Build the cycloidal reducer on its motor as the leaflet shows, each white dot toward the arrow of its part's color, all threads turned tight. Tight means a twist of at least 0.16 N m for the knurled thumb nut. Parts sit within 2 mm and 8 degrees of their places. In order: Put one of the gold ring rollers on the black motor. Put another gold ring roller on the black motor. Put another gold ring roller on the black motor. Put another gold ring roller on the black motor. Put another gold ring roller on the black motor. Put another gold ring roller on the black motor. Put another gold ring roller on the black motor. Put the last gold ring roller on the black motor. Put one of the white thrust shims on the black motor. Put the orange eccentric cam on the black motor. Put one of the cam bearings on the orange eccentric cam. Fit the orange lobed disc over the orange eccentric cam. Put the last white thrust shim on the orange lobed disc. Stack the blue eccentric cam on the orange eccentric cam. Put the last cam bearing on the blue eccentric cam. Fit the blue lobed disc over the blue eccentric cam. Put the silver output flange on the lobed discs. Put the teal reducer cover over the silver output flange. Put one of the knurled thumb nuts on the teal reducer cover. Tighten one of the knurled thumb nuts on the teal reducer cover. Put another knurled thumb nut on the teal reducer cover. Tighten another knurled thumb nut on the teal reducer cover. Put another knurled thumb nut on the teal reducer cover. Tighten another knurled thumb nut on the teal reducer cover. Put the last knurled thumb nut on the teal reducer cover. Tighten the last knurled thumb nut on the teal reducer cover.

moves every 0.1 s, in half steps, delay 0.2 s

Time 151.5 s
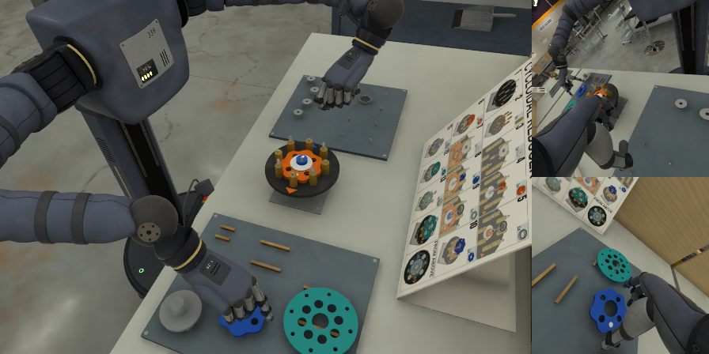C547 R473665332500600500589500454069t515489624i515604624m506544574r490540566l478539560e372598341 L530652448500600500578500563028t516483606i516424608m506457574r490460566l479461559e520617533

L552532582501464501500
L552532582500464500500e473500572
L549532577500466500500e474496564
L540534566500468500500
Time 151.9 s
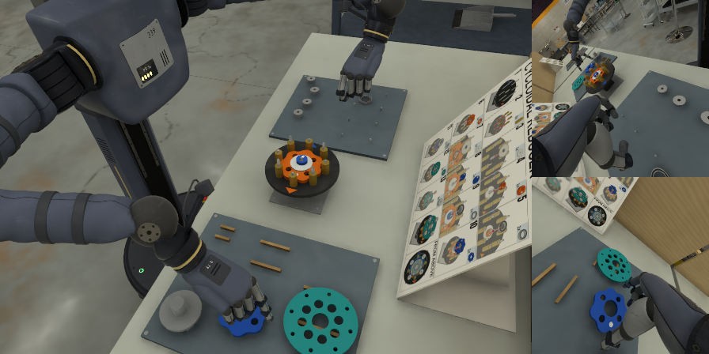C547 R473665332500600500589500454069t515489624i515604624m506544574r490540566l478539560e372598341 L541659465500600500558500581028t516483606i516424608m506457574r490460566l479461559e515619550

L530534548501474499500
L518534527501480499500
L506530510500486500500
L501518501
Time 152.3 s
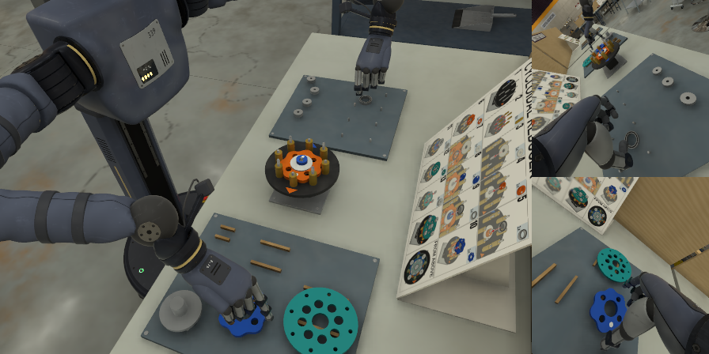C547 R473665332500600500589500454069t515489624i515604624m506544574r490540566l478539560e372598341 L549667478500600500539500592028t516483606i516424608m506457574r490460566l479461559e511620559

L500508500
hold
hold
hold
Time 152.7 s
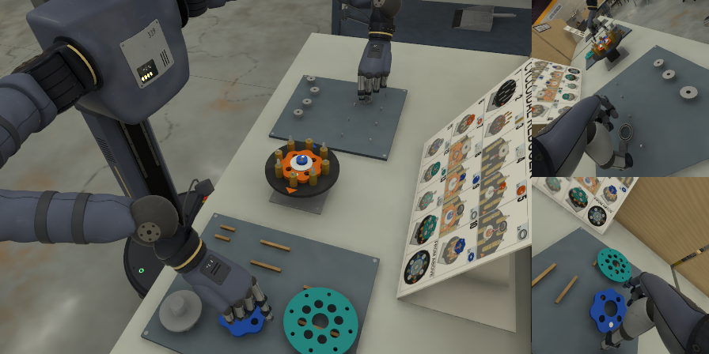C547 R473665332500600500589500454069t515489624i515604624m506544574r490540566l478539560e372598341 L550670479500600500535500594028t516483606i516424608m506457574r490460566l479461559e510620559

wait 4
L501516499
L500530497
L500534497
L500526500
